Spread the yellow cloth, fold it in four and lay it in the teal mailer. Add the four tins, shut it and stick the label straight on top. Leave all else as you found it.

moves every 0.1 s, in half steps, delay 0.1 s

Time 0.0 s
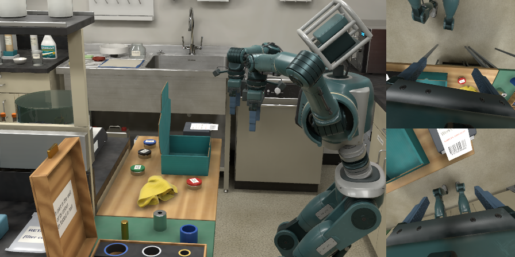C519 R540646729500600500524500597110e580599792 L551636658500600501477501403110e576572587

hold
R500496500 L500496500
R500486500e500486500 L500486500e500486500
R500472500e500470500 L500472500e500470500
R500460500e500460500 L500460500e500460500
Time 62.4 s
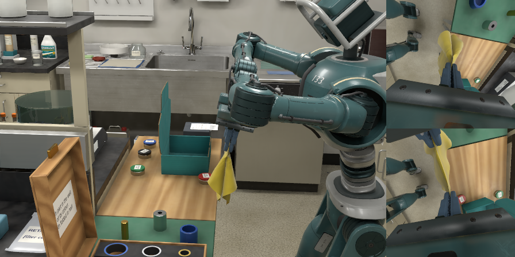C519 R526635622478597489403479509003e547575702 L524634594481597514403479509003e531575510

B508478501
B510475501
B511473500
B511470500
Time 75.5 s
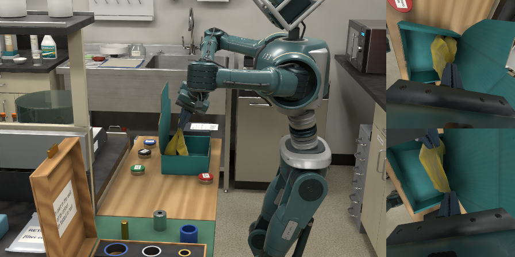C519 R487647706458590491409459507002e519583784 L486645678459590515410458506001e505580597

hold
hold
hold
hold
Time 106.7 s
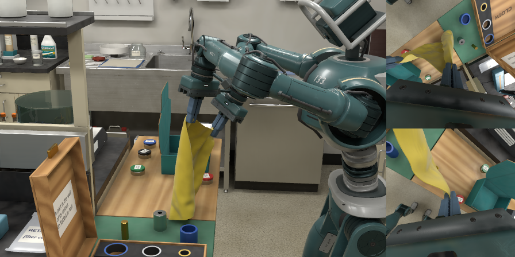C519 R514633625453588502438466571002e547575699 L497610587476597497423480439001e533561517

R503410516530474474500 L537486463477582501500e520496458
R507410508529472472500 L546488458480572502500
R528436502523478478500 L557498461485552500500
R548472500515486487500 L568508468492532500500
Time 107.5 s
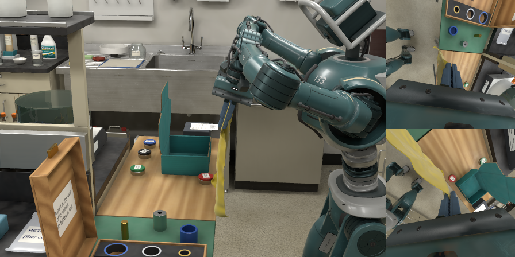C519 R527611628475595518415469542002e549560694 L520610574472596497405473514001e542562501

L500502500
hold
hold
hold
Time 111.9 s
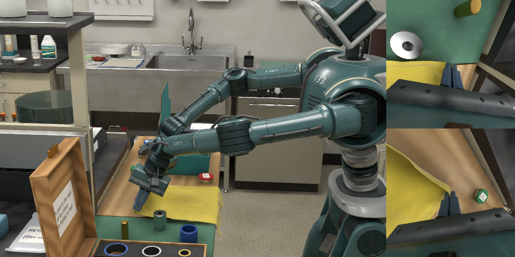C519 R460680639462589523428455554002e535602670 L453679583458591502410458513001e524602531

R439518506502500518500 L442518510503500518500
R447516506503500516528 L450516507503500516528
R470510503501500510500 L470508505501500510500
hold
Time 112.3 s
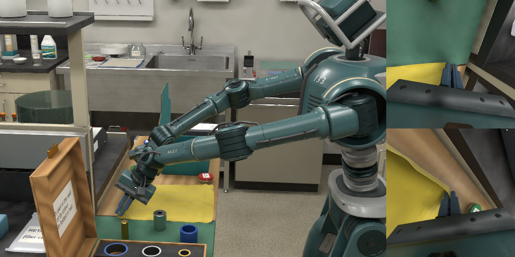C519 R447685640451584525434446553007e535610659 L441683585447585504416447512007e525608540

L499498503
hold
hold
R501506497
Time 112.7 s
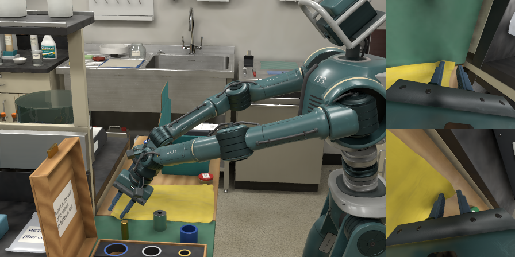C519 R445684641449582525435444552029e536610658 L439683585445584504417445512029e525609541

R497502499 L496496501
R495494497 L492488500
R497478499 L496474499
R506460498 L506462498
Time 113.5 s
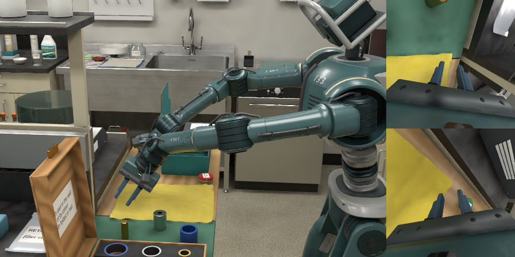C519 R453673640451584524434446552037e534601669 L447671584447585504416447512035e524600532

R586504481492496463500e505484528 L589512489497496449500
R590506480491494459500 L595512489497496444500
R590504480492494461500 L594510487498496446500
R581504483492492463500 L582508489498498453500
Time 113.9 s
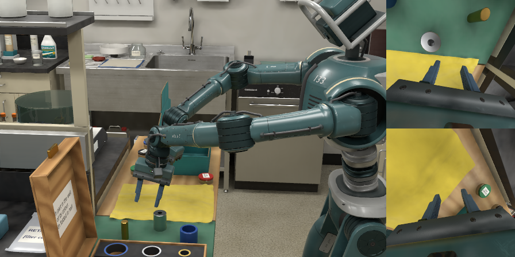C519 R472673636475595518420469552050e536596677 L466673582482598501402482510049e524598528

R549506489497478470500 L551506495497500470500
R515508495498464480500
R500508500498454482500
R499506503498450482500
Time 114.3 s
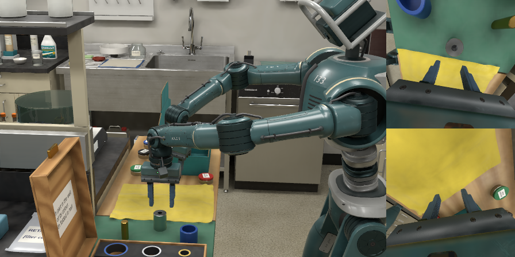C519 R480675634492599513407488535050e536598679 L475674581500600500400500509049e524599528

R498506501499454484500
R498506501500460485500
R498502501500476492500e496498489
hold
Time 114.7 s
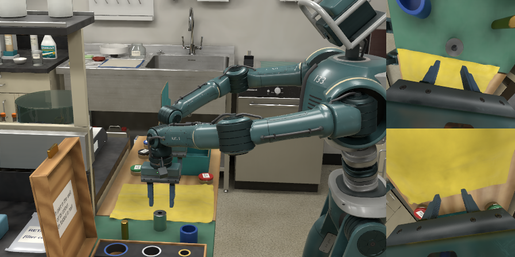C519 R480676634500599510400500503050e536600676 L475674581500600500400500509049e524599528

hold
R501500502500500500500
hold
R501504502 L501502502
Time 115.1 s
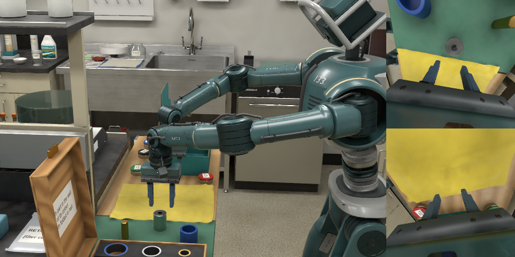C519 R480676635500599510400500502050e536599675 L475674581500600500400500509049e524599528

R499518509 L499518509
R497532518 L497534518502498499500
R496540520 L496542522
R497540518 L498540520e499518530
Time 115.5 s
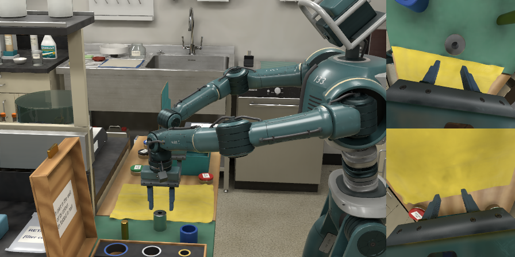C519 R479680637500599510400500502050e536601676 L474679584500600500400500508049e524602531

R499534511 L499536511
R499528504 L499528504
R498516501503498501500 L500516500
hold
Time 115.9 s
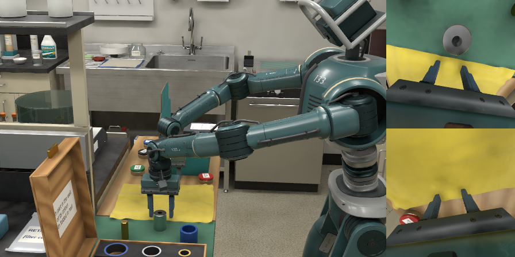C519 R479687639500599510400500502050e537606675 L474686586500600500400500508049e524606535

R500500500500500500500 L500500500
hold
hold
R500502500 L500502500
R500506500 L500506500
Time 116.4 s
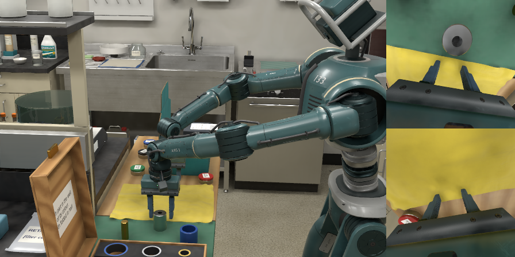C519 R479688639500599511400500502050e537606674 L474686586500600501400500508049e524606536

R500508500 L500508500
R500510500 L500510500
hold
R500510500500500500490 L500508500499500498490
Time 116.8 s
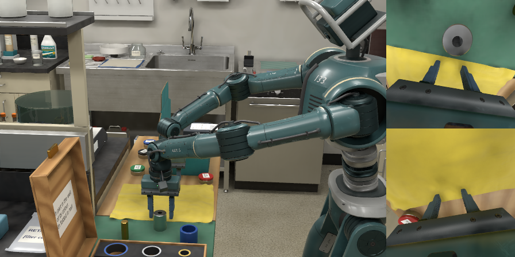C519 R479688639500599511400500501050e537606674 L474687586500600500400499508049e525606536

R501510502500500500490 L499508498499500498490
R501510502500500500490 L499508498500500500490
R499508503501500502490 L502508499500500500490
R498508501501500502490 L502508499499500498490
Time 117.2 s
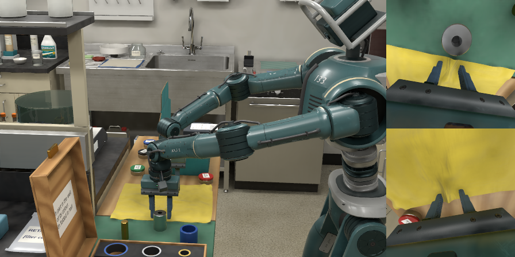C519 R479688639501599510400501501035e537606674 L474687586499600500400499508034e524606536

R499508503501500502490 L499508498499500498490
R499508503502502499490 L499508498502500499490
R499508503502502499493 L502508499502500499493
R498508501501500502490 L502508499499500498490
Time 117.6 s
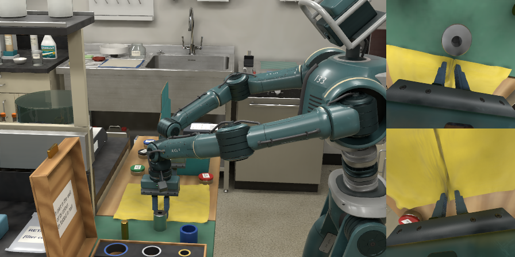C519 R479688639501599511400501502016e537606674 L474687586500600501400499508016e525606536

hold
R499510503500500500495 L501508497500500500495
R499508503500500500495 L502510499500500500495
hold
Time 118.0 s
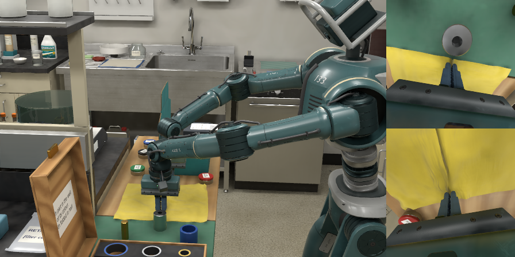C519 R479688639500599510400500502003e537606674 L474687586499600500400499508003e525606536

L502508499
L501508497
R499510503 L502508499
R498510501
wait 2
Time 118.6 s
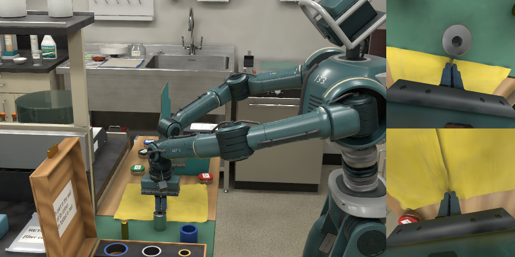C519 R479688639500599510400500502003e537606675 L474687586499600500400499508002e525606536

R521488502502504499500 L517486501501504497500
R542464501502510499500 L534464502501506497500
R551446501500510500500 L540444500500506500500
R554440498501508502500 L546440498501506502500
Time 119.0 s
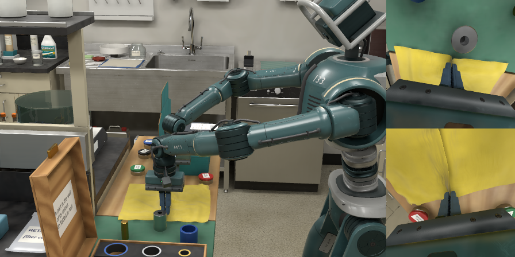C519 R485683639501599511400500506003e537604680 L479682586500600501401500511002e524604532

R553440494501508502500 L547440496501504502500
R551440490501506504500e511458534 L548442491501504504500e508456453
R551442488500502506500e512456532 L547442490500502506500
R551442488500500506500 L548442487500500506500
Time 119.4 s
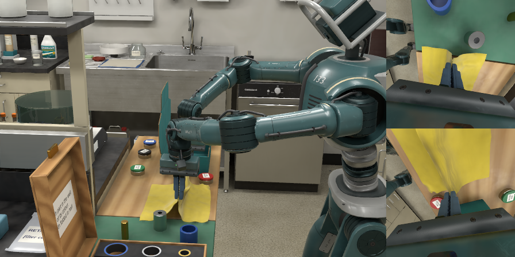C519 R497669638498599512401496511003e540595690 L489668585497600501401496515002e526595522

R553444488502500506500 L550442486502500506500
R552446484502500506500 L552444486502500506500
R553454483502500506500 L552454486500500506500
R552462486502500506500 L552464486500500506500
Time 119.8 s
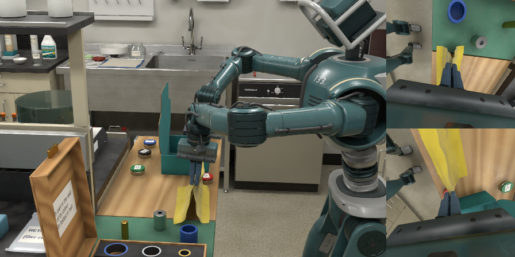C519 R508657635492599512401491511003e543587695 L501655582491600502401491514002e529588512

R551472488501500504500 L551472488501500504500e516478470
R553478488499500504500 L551476488501500504500e515478474
R553482488499500504500 L553482488501500504500
R552484486501500504500 L552484486499500504500
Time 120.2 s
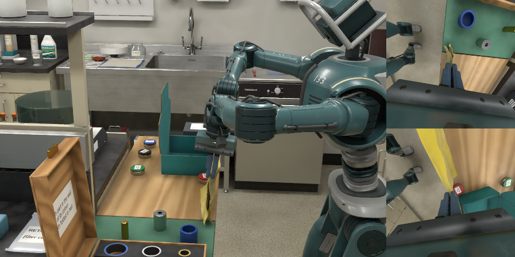C519 R520651633487598513402486511003e545583698 L512649579487599503402486514002e533583505

R552484486501500504500 L550482486499500504500
R548486487e499484496 L548484487501500504500
R529492493501500502500 L529492493
R510498497 L508498498
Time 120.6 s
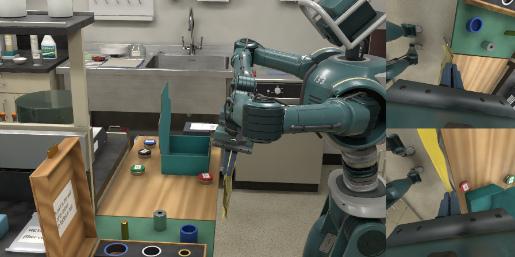C519 R531647630484598513402483511003e545580697 L523646576483599503403483514002e536581501

L500500500
hold
hold
hold
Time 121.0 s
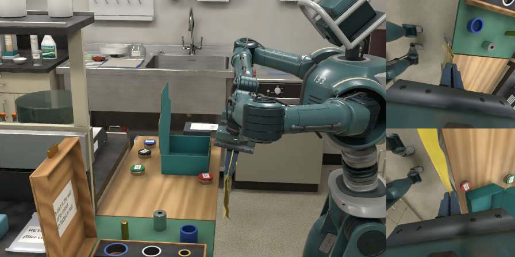C519 R531647630484598513402483511003e545580697 L523646576483599503402483514002e536581500

hold
hold
hold
hold
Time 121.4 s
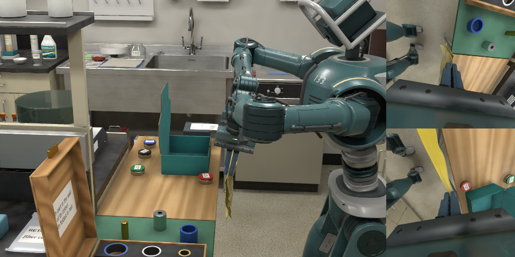C519 R531647630484598513402483510003e545580697 L523646576484599503402483514002e536581500

hold
hold
hold
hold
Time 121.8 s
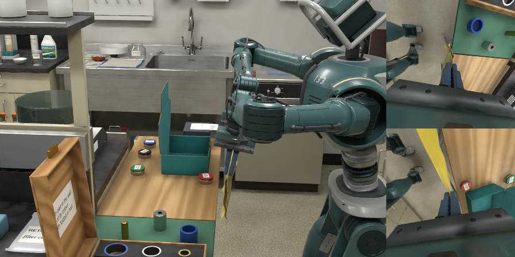C519 R531647630484598513402483510003e545580697 L523646576484599503402483514002e536581500

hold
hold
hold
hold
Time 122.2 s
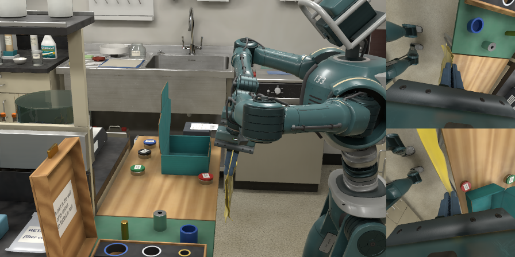C519 R531647630484598513402483510003e545580697 L523646576484599503402483514002e536581500

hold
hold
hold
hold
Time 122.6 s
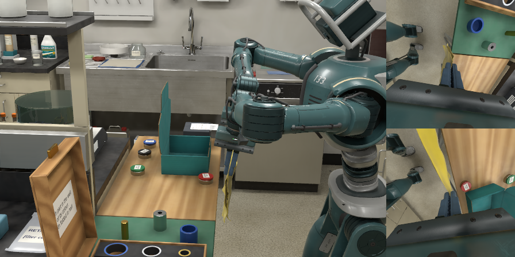C519 R531647630484598513402483510003e545580697 L523646576484599503402483514002e536581500

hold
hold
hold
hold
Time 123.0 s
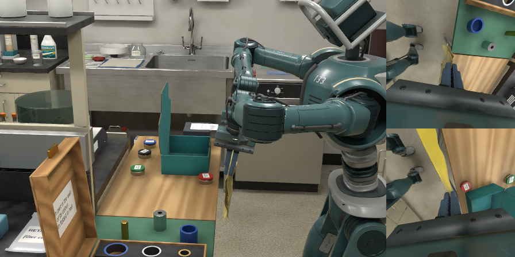C519 R531647630484598513402483510003e545580697 L523646576484599503402483514002e536581500

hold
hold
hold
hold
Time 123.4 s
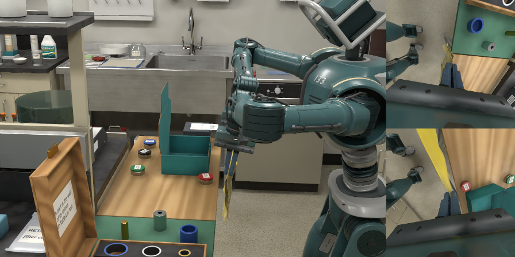C519 R531647630484598513402483510003e545580697 L523646576484599503402483514002e536581500

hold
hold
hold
R500504500 L500504500
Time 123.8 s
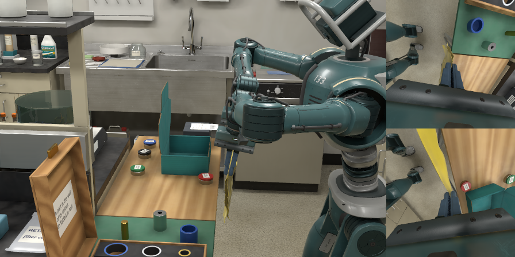C519 R531647630484598513402483510003e545580697 L523646576484599503402483514002e536581500

R500528500 L499528503
R498552501 L499554503
R494566502499500498500 L496568501498500501500
R492570502 L492570502
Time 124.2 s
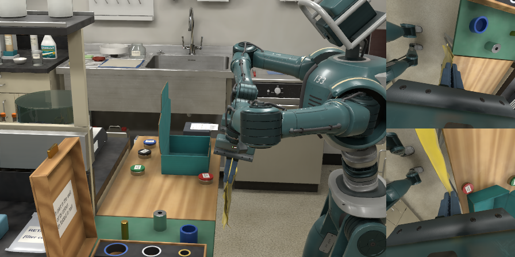C519 R531655630484598513402483510003e544583696 L523654577484599503402483514002e535584501

R482566503499500498500 L483566505499500498500e490530514
R468560506499500496500 L470560505e488524516
R454550508499500496500 L456552507499500496500
R444542509499500496500e495512491 L446542508500500494500
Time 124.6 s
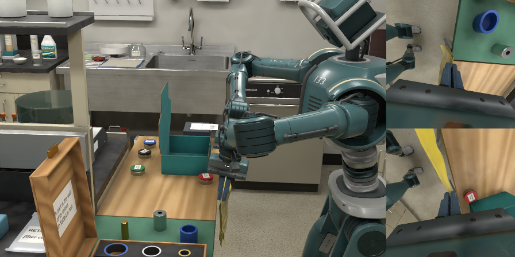C519 R525670631487598513402486511003e543592695 L518668577485599502402485514002e533591504

R438534509498500494500e495510489 L440532508500500494500
R436526510498500494500 L435528508499500496500
R434522510499500496500 L434524510499500496500
R432520511499500496500 L434522510501500496500
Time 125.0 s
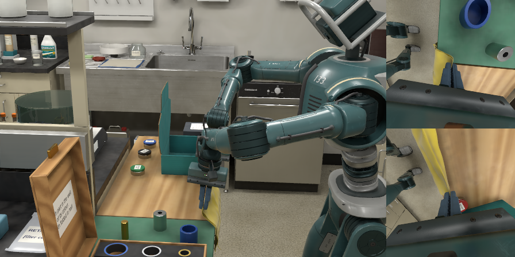C519 R512677633492599512401490511003e542595693 L504676579489599501402489514002e530595510

R432518511498500494500 L432518511501500496500
R434518510498500494500 L432518511498500494500
R432518511499500496500 L432518511498500494500
R434518510499500496500 L434516510500500494500
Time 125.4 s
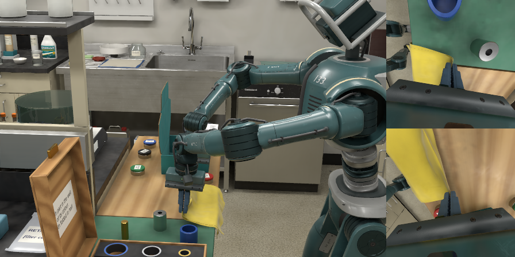C519 R497681635496599511401495511003e540599688 L489680582494600500401494514002e527599518

R442516508499500496500e488514462 L442516508
R452514507501500496500e487510458 L450516507499500496500
R456514507501500496500 L454514506499500496500
R461514508499500496527 L460514506499500496527
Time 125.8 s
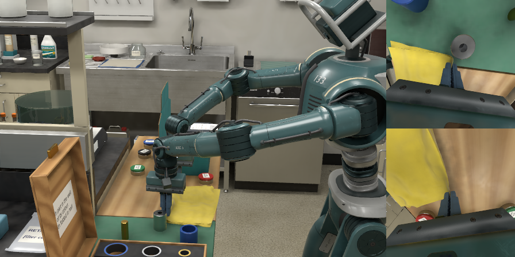C519 R484685636500599511401499511003e537603679 L477683583499600500401499515002e525603529

R476510505499500498500 L476508503
hold
hold
hold
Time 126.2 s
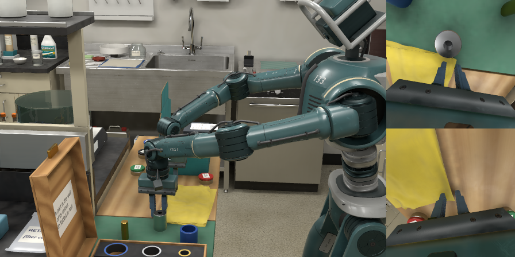C519 R480686637502599510401501511028e536606674 L473685584500600500401500515026e524606535

hold
R498498501 L500498500
R496492499 L497492499
R496482499 L496482499
R497462499 L496464501e495476497
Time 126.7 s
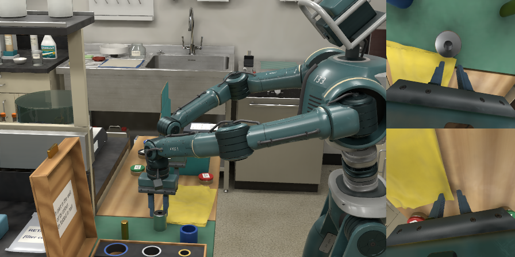C519 R480686637502599510401501511030e536605674 L472684584500600500401500515029e524606535

R502450499498504501520 L499450503500504500520e497468490
R520462490495526506500 L502462508499526503500e495476497
R537480478491552511500 L506482513497550503500
R549488470486570515500 L510490518495570504500
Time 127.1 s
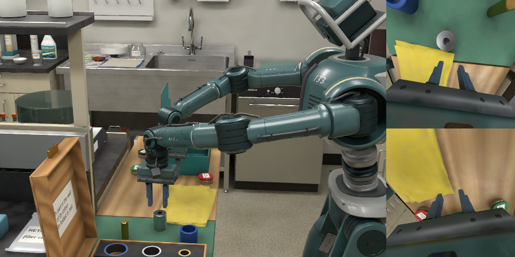C519 R481677636500600509402499519042e536600678 L472676585499600499403499523039e524600534

R555488468484582517500e518486551 L511488522495580506500
R559488467484586517500e514482539 L510488524496580508500
R560488464484586517500e514494531 L510490526496578508500
R554490458484584517500e506502513 L511494534495578506500
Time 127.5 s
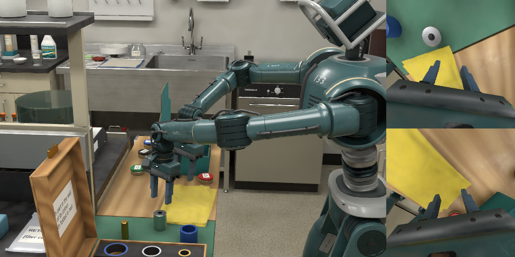C519 R493674630489599501430492571050e540597688 L474673589494600497431497572049e523598534

R547494450484580517500e498510492 L511496543495578506500
R535500439488570514500e488516468 L512498553497572503500
R524504430489560512500e480516448 L511500562497564503500
R518504429490552509500 L510506564497554505500
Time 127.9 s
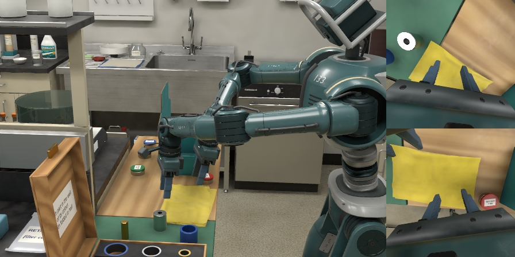C519 R503673619476597501482494598050e540599687 L477672599489599499482499598049e523597539

R515504441492544509500 L508506558499542504500
R508502466494526506500 L504502534499524503500
R503502489 L502500512
hold
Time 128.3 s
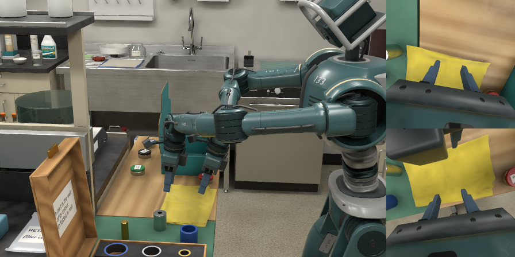C519 R507674606470595504514500599050e536603676 L478673610486599501514500599049e523599547

L500500500
R500504500 L502504499
R498520501502502499500 L502520499502502499500
R498538501 L503538501e502514508
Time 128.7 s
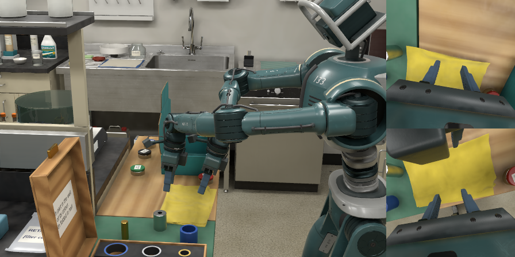C519 R507674606470595504514500599050e536603676 L478673610486599501514501599049e523599547

R498546501500502500500 L503546501
R498544501 L503544501500502500500
R499538503500502500500 L504538499
R498528501 L500528500
